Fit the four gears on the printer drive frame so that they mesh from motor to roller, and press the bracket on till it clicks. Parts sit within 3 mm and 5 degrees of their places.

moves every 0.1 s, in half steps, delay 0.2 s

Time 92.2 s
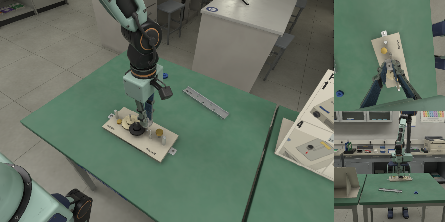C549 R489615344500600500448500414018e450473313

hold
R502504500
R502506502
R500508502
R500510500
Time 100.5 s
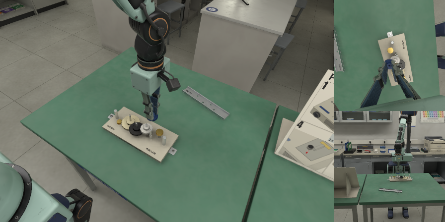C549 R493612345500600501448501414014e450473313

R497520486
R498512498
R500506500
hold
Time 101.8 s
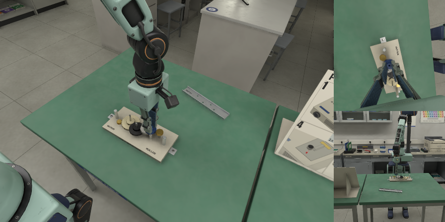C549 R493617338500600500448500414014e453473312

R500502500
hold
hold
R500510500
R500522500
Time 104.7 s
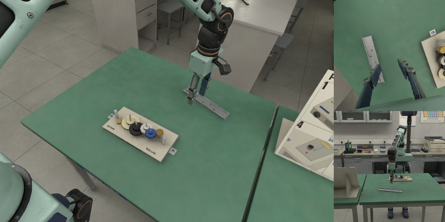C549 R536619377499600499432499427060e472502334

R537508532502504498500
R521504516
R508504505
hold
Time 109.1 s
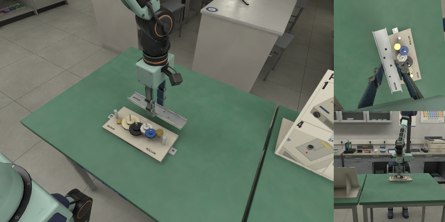C549 R494613354501600501445501417039e450476318

R470518481500498502500
R488516495
R496510498
R500504500
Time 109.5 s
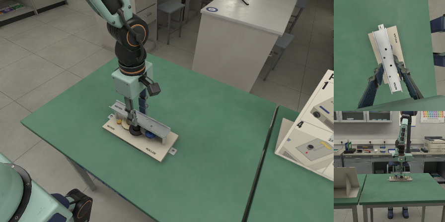C549 R483615346500600500448500415039e446472314

R502502500
hold
R500500500
hold
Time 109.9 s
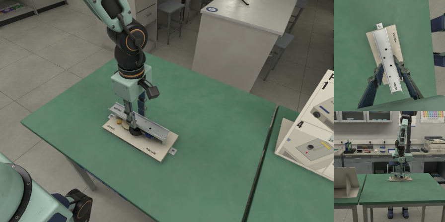C549 R482617346500600500448500414039e447473314

hold
R500502500
R502504500500498500500
R502508500
R500510500
R500512500
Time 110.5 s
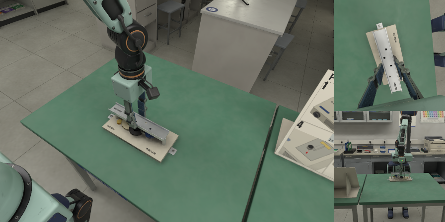C549 R482618346500600500449500414039e447473315

R500512500
R500508500
hold
hold
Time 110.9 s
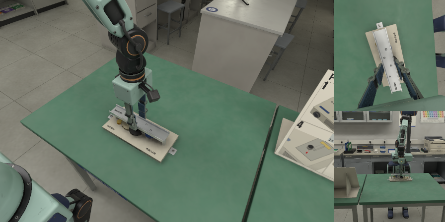C549 R482620346500600500449500414039e448474316

R500512500
R500518500
R500524500
R500530500
R500530500
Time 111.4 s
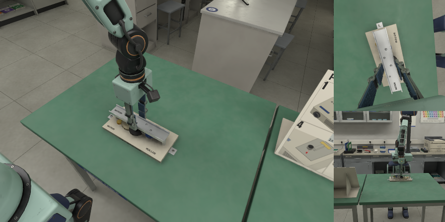C549 R482620346500600500449500414039e448474317

hold
R500522500498500500500
R500514500
R500502500
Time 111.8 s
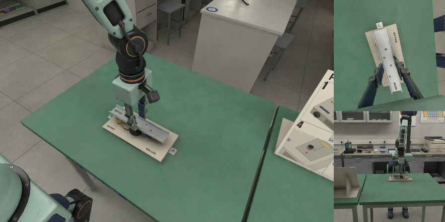C549 R482620346500600501449501414039e449474317

R500494500
R500492500
hold
hold
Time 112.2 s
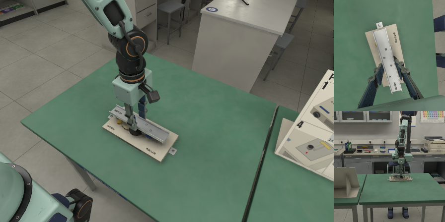C549 R482620346500600501449501414039e448474316

R500496500
R500498500498500500517
R500500500
hold
hold
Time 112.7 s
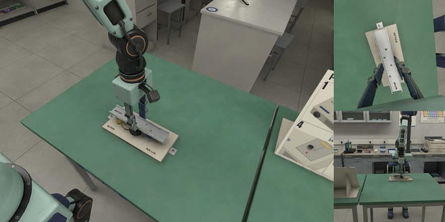C549 R482620346500600501449501414047e448474316

R498496498
R500476498
R498452498500500500540
R491426487500500500540
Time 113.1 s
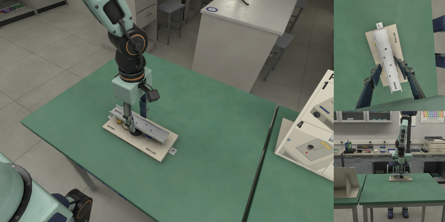C549 R482620346500600500449500414056e448474316

R479412472500500500540
R464418452500500500540
R455432440498500500540
R459450442498500502540
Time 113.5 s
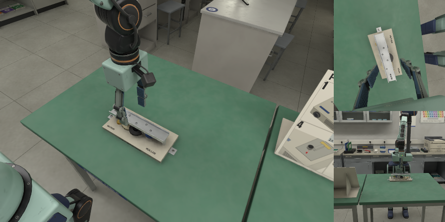C549 R479602341500600501449501414083e440466303

R470466457498500502534
R484484476
hold
hold
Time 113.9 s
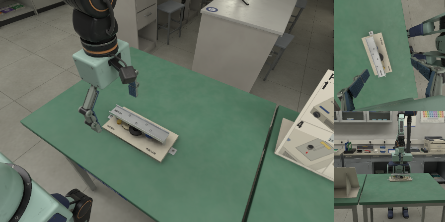C549 R472593331500600501449501414132e434460282

hold
hold
hold
hold
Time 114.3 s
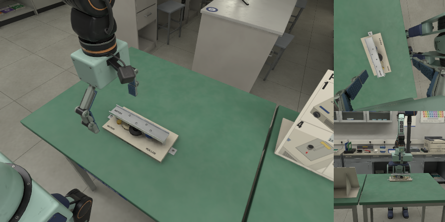C549 R471593330500600500449500414138e434460281

hold
hold
hold
hold
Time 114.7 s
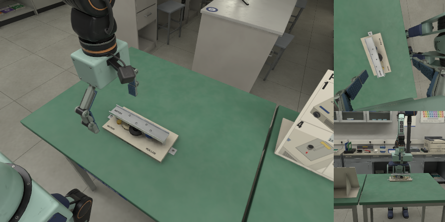C549 R471593330500600500449500414138e434460281

hold
hold
hold
hold
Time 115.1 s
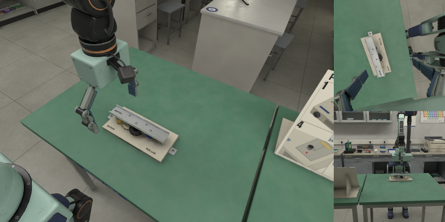C549 R471593330500600500449500414138e434460281

done
